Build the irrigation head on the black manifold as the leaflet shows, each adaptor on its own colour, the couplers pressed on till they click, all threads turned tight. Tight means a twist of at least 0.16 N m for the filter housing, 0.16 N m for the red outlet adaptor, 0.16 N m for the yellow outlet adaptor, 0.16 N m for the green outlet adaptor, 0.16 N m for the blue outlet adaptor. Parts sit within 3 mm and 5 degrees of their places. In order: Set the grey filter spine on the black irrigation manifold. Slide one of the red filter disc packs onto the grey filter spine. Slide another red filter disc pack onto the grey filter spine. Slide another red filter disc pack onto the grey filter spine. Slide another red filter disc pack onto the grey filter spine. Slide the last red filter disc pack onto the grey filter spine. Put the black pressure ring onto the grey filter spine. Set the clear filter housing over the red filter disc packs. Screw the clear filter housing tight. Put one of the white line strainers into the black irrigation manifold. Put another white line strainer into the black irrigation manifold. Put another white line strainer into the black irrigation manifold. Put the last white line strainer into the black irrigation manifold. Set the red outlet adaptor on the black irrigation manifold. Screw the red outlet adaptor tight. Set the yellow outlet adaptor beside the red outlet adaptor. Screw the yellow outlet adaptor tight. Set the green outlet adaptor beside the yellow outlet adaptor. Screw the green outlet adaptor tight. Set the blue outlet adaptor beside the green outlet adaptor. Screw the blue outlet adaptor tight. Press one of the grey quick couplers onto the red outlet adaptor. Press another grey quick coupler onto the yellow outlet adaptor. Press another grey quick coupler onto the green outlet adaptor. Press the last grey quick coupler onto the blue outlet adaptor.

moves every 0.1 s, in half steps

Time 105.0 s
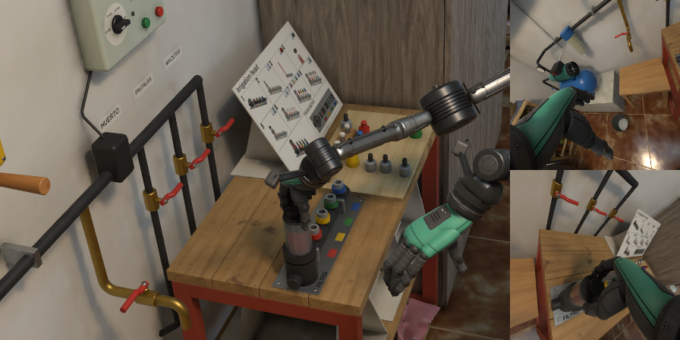C532 R495760610498600500461499592051t514514624i524580625m506579625r490543556l478542550e577716633 L544720512500600500599500515096t515512623i521394624m504394625r487393622l472396602e630691459

R499502497499492496500t499500500i500501500m500501500r500499500
R499502497499488496500t499499500i500501500m500502500e497494516
R499502497499476497500t500499500i500502500m500502500
R498500499497442497500t500498500i500502500m500502500
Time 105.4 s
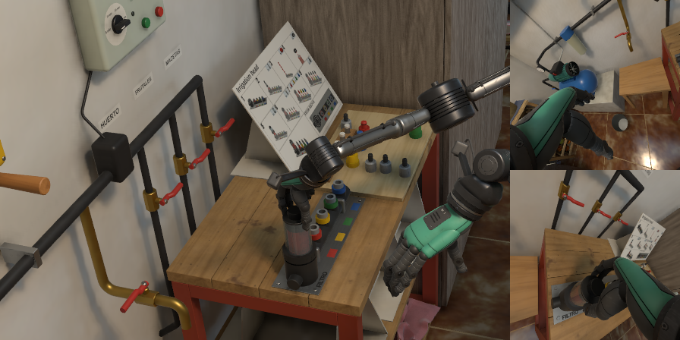C532 R494760610500600499452500588055t513512625i523582625m506581625r490542556l478541550e576716637 L544721512500600500599500515096t515512623i521394624m504394625r487393622l472396602e630691459

R499500502496406494500t500496500i500503500m500503500
R501500503496388492500m501503500
R501498503498384493500i500501500r500499502l500499501
R499498502499384496500t501499500m500501500r500499504l500498505
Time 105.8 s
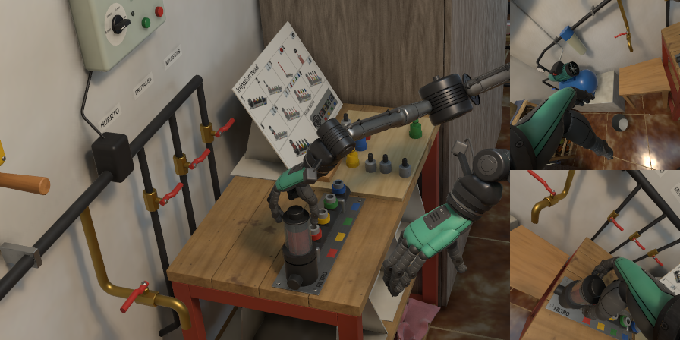C532 R494761610507600499406507534061t513508625i523585625m507585625r490542557l478541551e580722655 L544720512500600500599500515096t515512623i521394624m504394625r487393622l472396602e630691459

R497498501501382498500t501500500l500499504
R497498501499382502500r500499506l500499503
R497496501499384504500t501500500l501499504
R497496501498388506500r500499504l501499504
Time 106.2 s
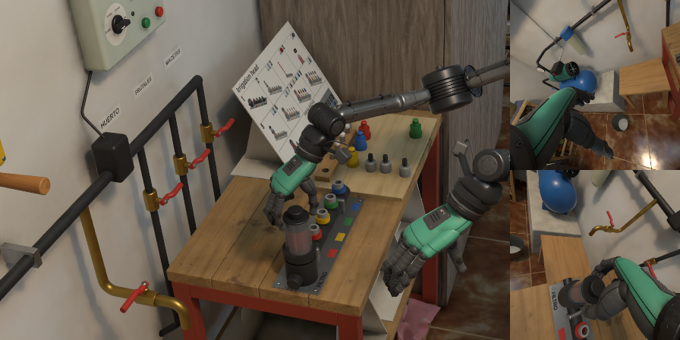C532 R494761610507600504412508453061t514508625i523585625m506585625r490540563l478539556e582721664 L544720512500600500599500515096t515512623i521394624m504394625r487393622l472396602e630691459

R497496501495390507500l501500504
R498498499494400504500r500500502l500500502
R497500501492414504500e468454451
R500500500493424502500
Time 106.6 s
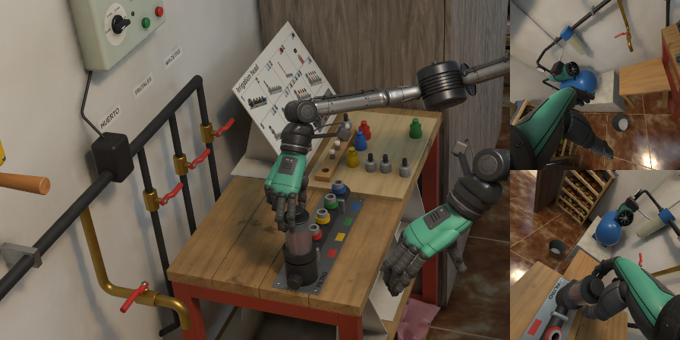C532 R494761610501600502464503407061t515508625i524585625m506585625r490540566l479539559e578714658 L544720512500600500599500515096t515512623i521394624m504394625r487393622l472396602e630691459

R499498502495450502500
hold
hold
hold
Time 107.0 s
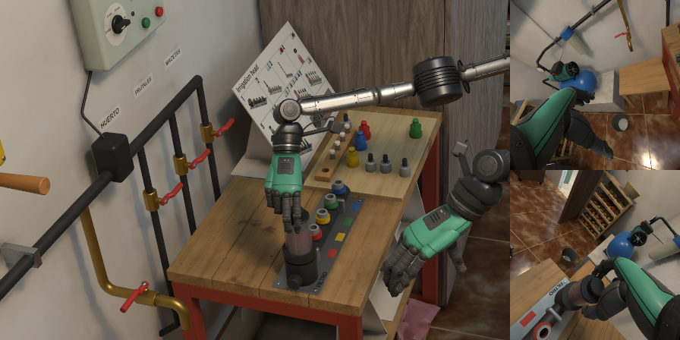C532 R494761610500600499486499401061t515508625i523585625m506585625r490540566l479539559e575709651 L544721512500600500599500515096t515512623i521394624m504394625r487393622l472396602e630690459

hold
R502498501502504501500t500501500i500498500m500498500
R503498499500508500500t500507500i500492500m500492500
R502500501500512500500t500511500i500489500m500489500
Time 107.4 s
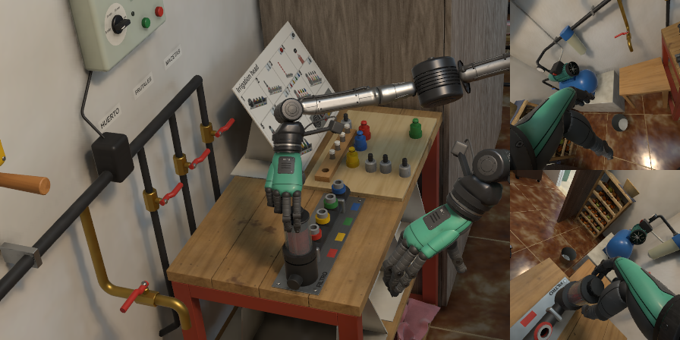C532 R494760610500600500483500401057t515510625i524582625m506582625r490540566l479539559e575710653 L544721512500600500599500515096t515512623i521394624m504394625r487393622l472396602e630690459

R499500502500522500500t500503500i500499500m500499500
R499500504501550498500t501506499i500498499m500500499r500500498l500501498
R501502503498578499500t502513498i499495499m500497498r500500497l501500497
R504500501496594499500t501514498i499493499m500494498l501501497
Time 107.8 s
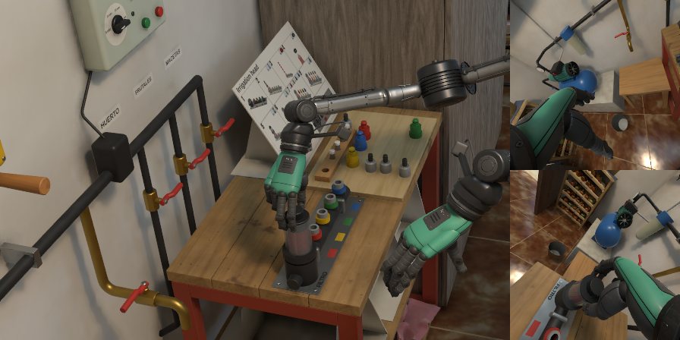C532 R494761610500600501452501412052t515514624i524581625m506580625r490540564l479539558e580717662 L544721512500600500599500515096t515512623i521394624m504394625r487393622l472396602e630690459

R504500499496602501500t501515498i498489499m500491499r500500497l501501497
R503500497496606499500r500500497
R503500497496608499500l500500498
R503500497498610499500i499489499r500500497l500500498
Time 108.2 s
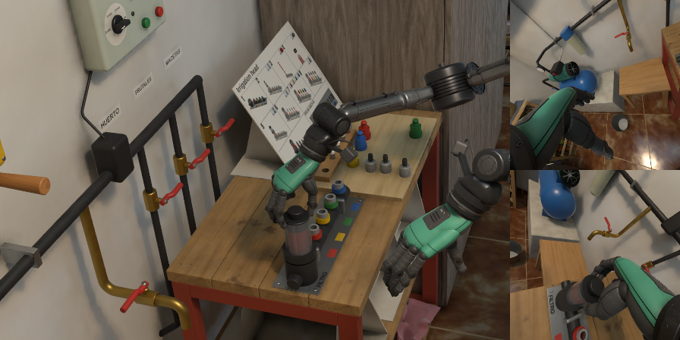C532 R494761610500600500405500468051t514514624i524581625m506580625r491540561l479540555e585722668 L544720512500600500599500515096t515512623i521394624m504394625r487393622l472396602e630690459

R501500496498614499500
R501502496499616497500t502515498r500501497l500501498
R501502496499618497500
R501502496499616497500
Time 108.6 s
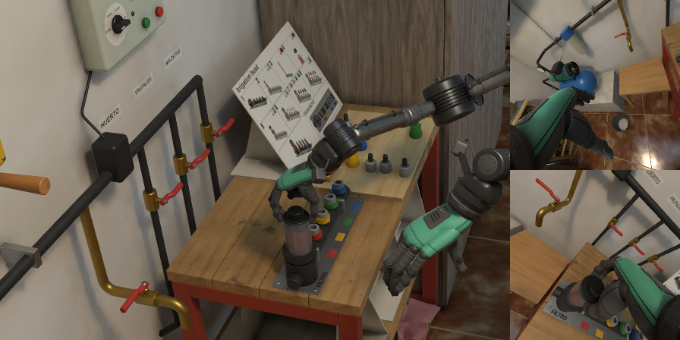C532 R494761610500600499412500547051t514513624i524580625m506579625r491541558l479541552e581724653 L544720512500600500599500515096t515512623i521394624m504394625r487393622l472396602e630690459

R501500496499612497500t503516498i499491499r499501499l500501499
R501502496501600498500e474444387
R501502496501562498500
Rt505517498r500501499l500500499
